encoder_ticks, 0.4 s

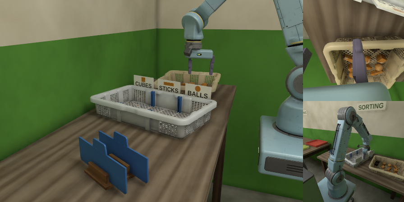R joints 14 16 4 118 -13 53 52, 462 -68 165, 2 3 -100, 97 24 3, 72. Torso joints 462. Base. Camera 225 988 374, 35 -89 -30, -93 -36 0
2205,2227,2093,3393,1901,2650,2635,72,462,0,0,2048

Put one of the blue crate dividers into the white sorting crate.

2206,2227,2093,3394,1902,2650,2634,72,462,-21,-1,2048
